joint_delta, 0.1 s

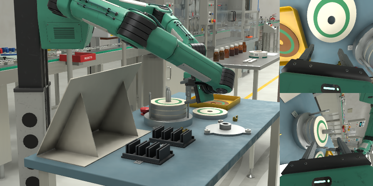R joints 71 48 -102 71 -26 87 -30, 529 -250 145, -53 77 -35, -20 29 94, 68. L joints 79 12 -108 79 82 -68 25, 597 0 67, 0 0 -100, -71 -71 0, 77. Torso joints 789. Base. Camera 342 -1879 477, 1 98 -20, 100 -1 0

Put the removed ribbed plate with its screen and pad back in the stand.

R582516461571424426565510 L500500500499500500499500 B500500500
